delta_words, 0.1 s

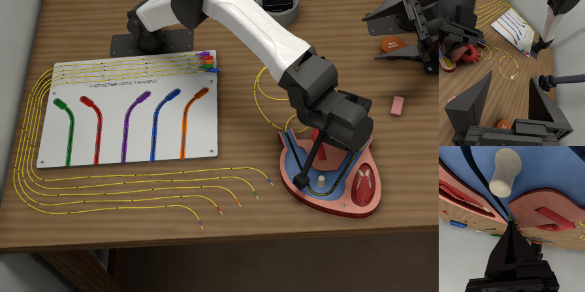R 164 941 542, 57 77 28, -72 31 62, 1. L 205 808 704, -90 45 -2, -22 -40 89, 75. Camera 966, -9 85 51, 99 11 0

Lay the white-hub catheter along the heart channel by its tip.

R right 1 away 2 tipaway 0 close 1 L right 0
